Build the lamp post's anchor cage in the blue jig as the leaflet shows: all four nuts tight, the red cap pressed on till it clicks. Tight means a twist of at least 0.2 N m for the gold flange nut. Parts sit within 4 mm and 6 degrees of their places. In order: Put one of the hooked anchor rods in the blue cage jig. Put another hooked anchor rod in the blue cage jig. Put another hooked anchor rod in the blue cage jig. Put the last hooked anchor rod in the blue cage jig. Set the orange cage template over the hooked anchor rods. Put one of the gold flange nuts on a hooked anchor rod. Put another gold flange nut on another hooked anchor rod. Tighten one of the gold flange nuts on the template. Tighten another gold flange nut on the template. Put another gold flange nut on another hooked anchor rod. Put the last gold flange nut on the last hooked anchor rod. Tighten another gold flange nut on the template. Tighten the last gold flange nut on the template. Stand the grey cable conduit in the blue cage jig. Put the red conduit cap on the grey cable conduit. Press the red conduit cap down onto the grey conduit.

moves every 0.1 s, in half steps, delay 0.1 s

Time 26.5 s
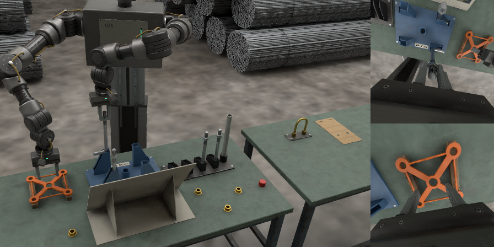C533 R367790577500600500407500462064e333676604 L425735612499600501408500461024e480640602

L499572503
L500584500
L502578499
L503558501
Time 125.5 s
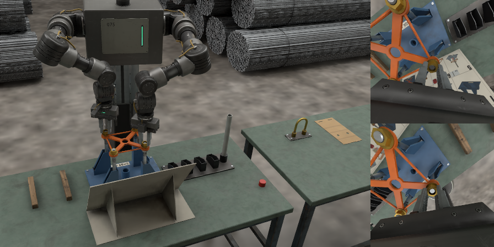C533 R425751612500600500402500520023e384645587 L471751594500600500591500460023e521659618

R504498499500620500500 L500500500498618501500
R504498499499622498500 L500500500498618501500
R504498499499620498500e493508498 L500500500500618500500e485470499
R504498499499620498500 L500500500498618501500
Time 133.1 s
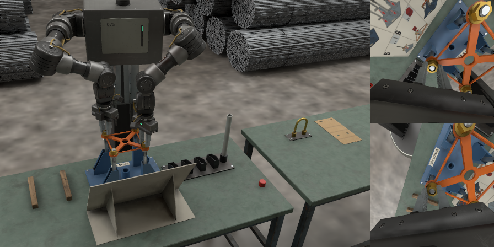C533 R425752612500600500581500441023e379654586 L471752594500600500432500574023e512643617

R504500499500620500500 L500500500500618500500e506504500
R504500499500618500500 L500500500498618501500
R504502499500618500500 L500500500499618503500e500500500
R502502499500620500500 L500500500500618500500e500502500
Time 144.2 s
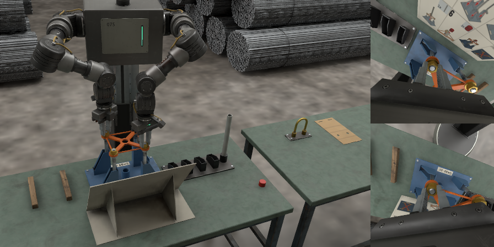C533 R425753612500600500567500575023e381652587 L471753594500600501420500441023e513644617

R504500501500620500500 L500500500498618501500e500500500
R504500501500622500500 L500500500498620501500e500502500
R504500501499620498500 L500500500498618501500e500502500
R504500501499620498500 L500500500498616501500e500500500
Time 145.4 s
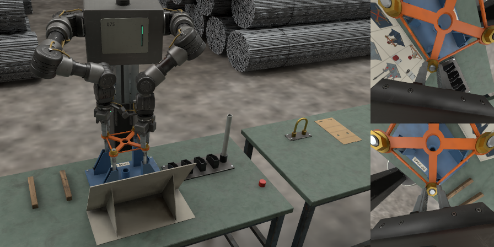C533 R425753612499600499475499403023e379658586 L471753594500600500545500589023e512643617

R504500499501572497500 L500498500500570500500
R504500499501526497500
hold
R503500501500494500500 L503500501498492501500
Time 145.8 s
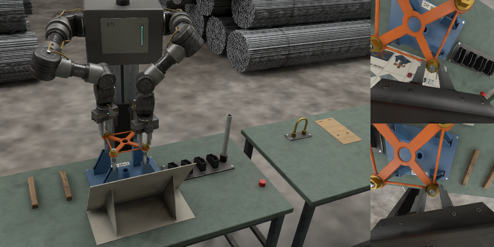C533 R426753612500600500429500430034e377660586 L470753594500600500584500554034e510640617

R501500502500452500500 L501500502498452501500
R501500502500408500500e504488499 L500500500500408500500
R500500500500388500500 L500500500500388500500
R500500500500386500500 L500500500500386500500
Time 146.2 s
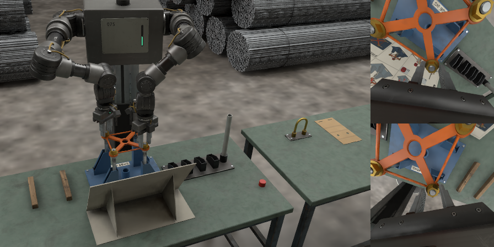C533 R426753612500600500457500410034e378659586 L470753595500600500560500580034e512643617

R500500500502384499500 L500502500500382500500
R500498500500384500500e504484499 L502500499500384500500
R500498500500384500500 L500500500500384500500
R501500502500384500500 L500500500500384500500
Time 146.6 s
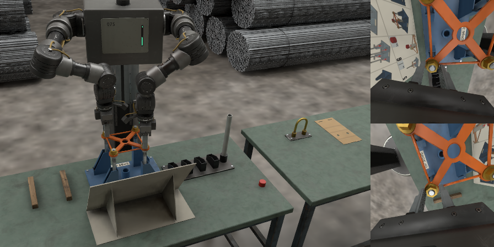C533 R426753612500600500542500409034e379657586 L470753594500600500477500597034e516649617

R500500500500386500500e502490499 L501500502500386500500
R497500499500384500500 L500500500500384500500
R500500500500382500500 L500500500500384500500
R501500502500384500500e508488499 L500500500500384500500
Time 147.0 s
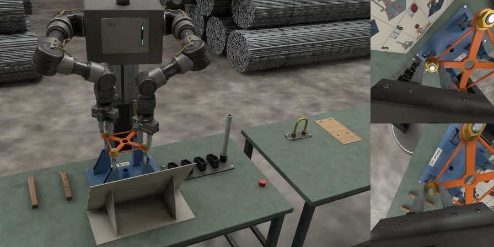C533 R426753612500600500596500473034e380654586 L471753594500600500411500546034e519656618

R500500500500384500500 L500500500500384500500e503508501
R500500500502384499500 L501502502500384500500
R500500500502386499500 L498500501500386500500e500502500
R497498499500386500500e509484501 L498498501500386500500e500496500
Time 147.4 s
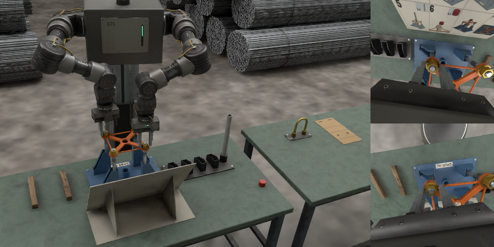C533 R426753612500600500582500557034e381652587 L471753594500600500408500460034e521660618

R498500501500384500500 L500498500500384500500e500494500
R501500502500384500500 L501500502502384499500e501498502
R501498502500384500500 L501500502502384499500e498496501
R500498500502386499500 L500500500500386500500e500504500
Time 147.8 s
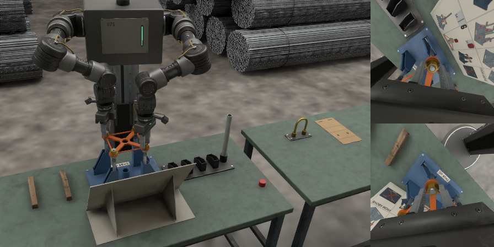C533 R426753612499600500509500600034e383650587 L471753594500600500471500404034e521659618

R500500500502382499500 L500500500500382500500e503500501
R500500500500384500500 L498500501500384500500e497502499
R500500500500386500500 L498498501500386500500e495496498
R500500500500394500466 L500500500500394500466e497500499
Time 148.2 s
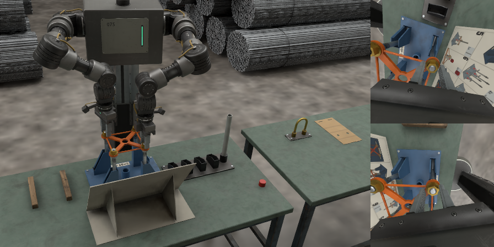C533 R426753612500600500430500571034e384647587 L471753594500600500554500416034e521659618

R500500500502432499500 L502500499500432500500
R500500500502474499500 L501500502500474500500
R500498500500496500500
hold
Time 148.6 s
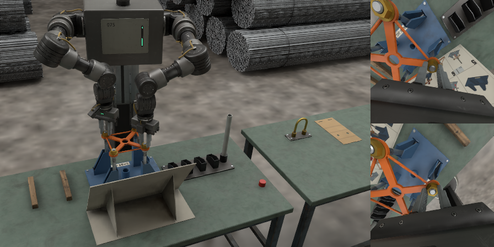C533 R425753612500600501404499527024e384646587 L471753594500600500589500455024e521660618

hold
hold
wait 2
R504500499497550499500 L500500500501548502500
R504500499497598499500 L500500500501598502500e492476494
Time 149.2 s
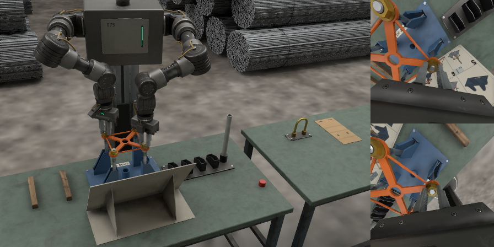C533 R425753612499600500405499531023e385646587 L471753594500600500587500451023e521660618

R504500499500616500500 L498500501500614500500
R504500499500618500500 L498500501500616500500
R504500499499616498500e496506499 L498500501500616500500e486470496
R504500499497618499500 L498500501498616501500
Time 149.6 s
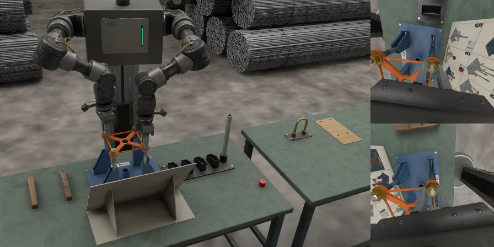C533 R425753612499600500460500592023e383649587 L471753594500600500520500402023e519655618

R504500499500618500500 L498500501498614501500
R504500499500618500500 L498500501498616501500
R504500499499618498500 L498500501498616501500e480468498
R504498499499618498500 L498498501500616500500
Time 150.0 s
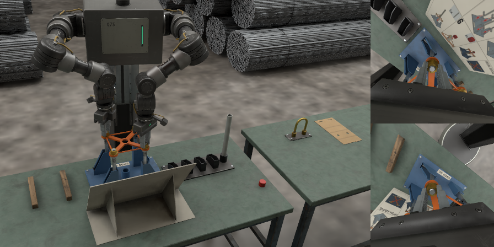C533 R425753612499600500545500590023e382651587 L471753594500600500438500422023e516649617

R504498501500618500500e498510501 L499498503498616501500
R504498501500618500500 L499498503498616501500e492486501
R504498501500618500500 L498498501500616500500e500502500
R504498501500620500500 L498498501500616500500
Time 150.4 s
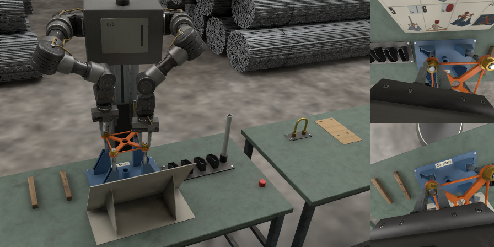C533 R425753612500600500597500524023e381653587 L471753594500600500400500497023e512643617

R504498501498618501500e497510499 L501498502498616501500e500502500
R504498501497616499500 L501498502498614501500e511510500
R504498501499618498500 L500498500500614500500
R504498501500618500500e496506499 L500498500500616500500e500498500
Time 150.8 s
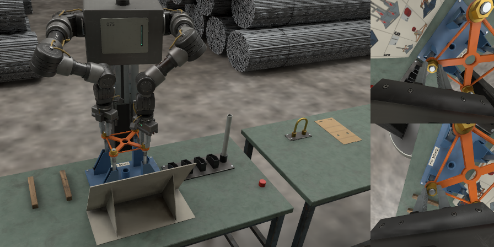C533 R425753612500600500580500441023e379655586 L471753594500600500433500575023e513644617

R504498501500618500500 L500498500500616500500
R504498501500616500500 L500498500500614500500e504498501
R504498501499616498500 L500498500498614501500e504502501
R506498500499616498500 L500498500498612501500e500500500
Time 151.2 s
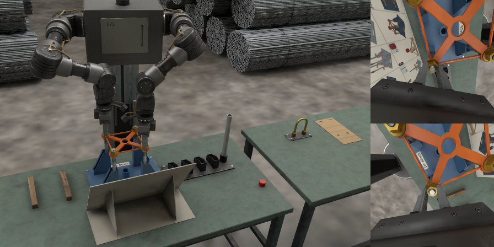C533 R425753612499600500507500400023e379658586 L470753595500600500514500599023e512644617

R506498500500606500500 L500498500500602500500
R506498500500590500500 L500498500500586500500
R504498501499570498500 L499498498500568500500
R501500502499552498500 L499498498500550500500
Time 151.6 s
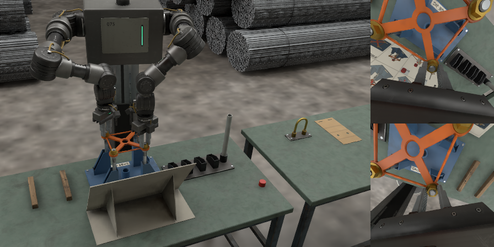C533 R426753612499600500441500419026e378660587 L471753595500600500574500567026e511642617

R501500504500528500500 L499498498498528501500
R501500504500512500500
Re502496499
hold
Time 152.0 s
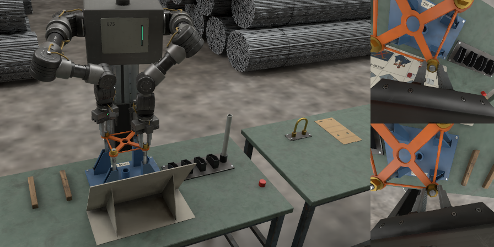C533 R426753612499600499428499431027e378660587 L471753594500600500585500553026e510641617

hold
R501498504502502499515 L498500501501500502516
hold
hold
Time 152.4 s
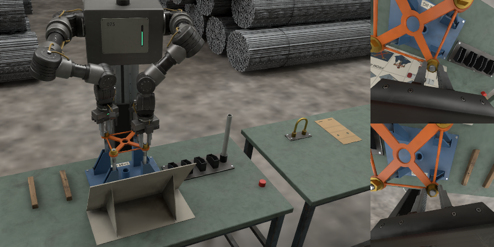C533 R426753612499600500427499431036e378660587 L471753594500600500585500553026e510641617

hold
L500500500
hold
L502496499
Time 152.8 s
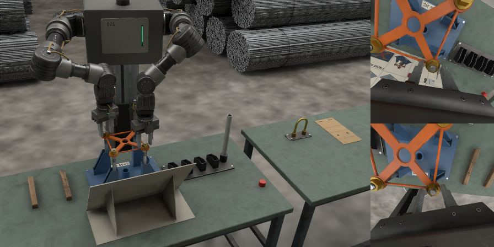C533 R426753612500600500427500431042e378660587 L470753594499600500585500553042e510641617

R500488500e504476499 L501484502
R498470501e508450497 L503470503500498500510
R487450494e489438500 L519454510500482500500e503484503
R472438487e462440501 L542446521500462500500e550458516
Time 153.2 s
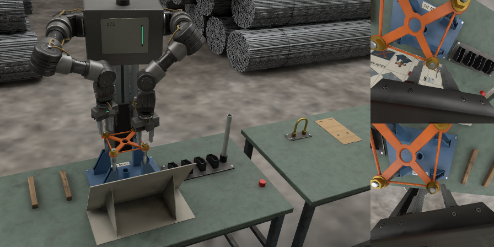C533 R425749612500600500427500431042e378655586 L471749595500600500583500555051e511638618

R443446471e425450503 L572460536500450500500
R419456457e393460510 L596478549500444500500e617494531
R407464448e379466517 L606488554500442500500e626510538
R407466448500500500500e384470526 L606490554500444500500
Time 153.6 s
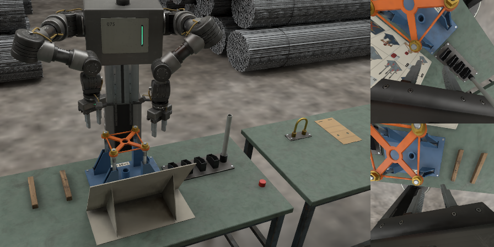C533 R412738605500600500427500431042e363644587 L488741603500600500557501582052e528632622

R413468452 L606488554502444499500e616508557
R422470460 L607488556502442499500e617518567
R443478471 L607490558502442499500e611518575
R466486482 L609490555500444500500e605518586
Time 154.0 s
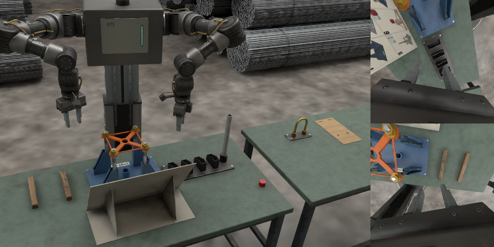C533 R394731595501600500427500431042e340638593 L511739615500600500517500599052e554635635

R486494490 L610490554500444500500
L608490553502444499500
L606488554502442499500
R498500501 L605490556502442499500
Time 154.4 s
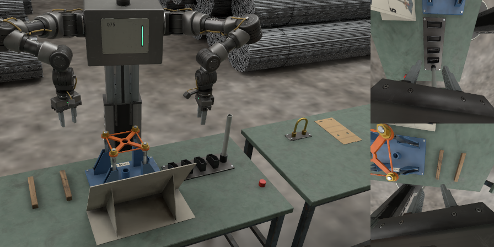C533 R391730593500600500427500431042e335637596 L534737627499600500474500597052e575637656

L604488554502442499500e558504611
L604490554502444499500e547506609
L601498551499444498500
L588512545499444498500
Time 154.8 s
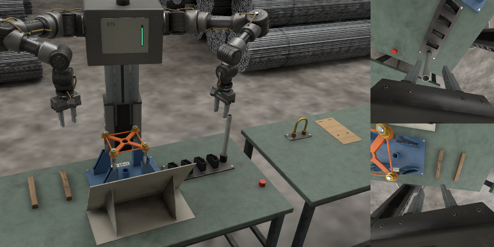C533 R391730593500600500427500431042e335637596 L557734639499600500436499577052e588639680

L556534527502460499500
L520552510502478499500e504536505
L502560499e500542489
L497558497499498498500e500542489
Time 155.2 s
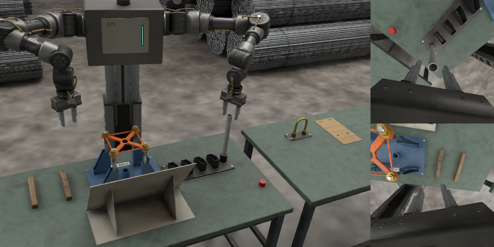C533 R391730593500600500427500431042e335637596 L567743644499600501418499557052e592645692

L497548499
L501536502498500501460
L501520502498500501460
L501506502500500500460
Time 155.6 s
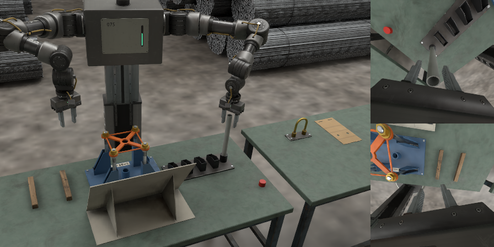C533 R391730593500600500427500431042e335637596 L567752644499600500418499557052e592652690

L497500499500500500460
L497498499500500500464
hold
hold
